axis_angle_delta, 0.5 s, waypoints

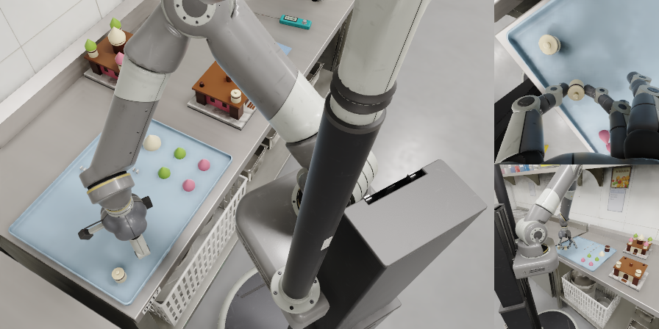R 282 380 54, 0 0 -100, 100 4 0, 25, tips 0 -26 175, 30 97 175, 0 22 178, -30 97 175. Base. Camera -227 360 1031, 49 -28 -83, -49 -87 1

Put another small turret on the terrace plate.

position: 8.3 -8.0 3.6; rotation: -0.36 0.93 0.00 0.2; gripper: 1.0; thumb: 0.0 0.6 -0.2; index: 0.0 -0.2 0.1; middle: 0.0 -1.0 -0.3; ring: 0.0 -0.2 0.1
base: 0.0 0.0 0.0
